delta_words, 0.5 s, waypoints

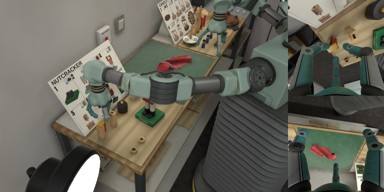R 355 689 1168, 0 100 0, -80 0 -60, 142, tips 0 -82 147, 71 41 147, -71 41 147. L -184 795 774, 0 100 0, 51 0 86, 42, tips 0 29 147, 25 -14 147, -26 -14 147. Base. Camera 931, 0 66 75, 100 1 0

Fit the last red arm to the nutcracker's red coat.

R right 0 L right 1 down 27 tipaway 0 close 1t500500500i500500500m500500500 B500500500
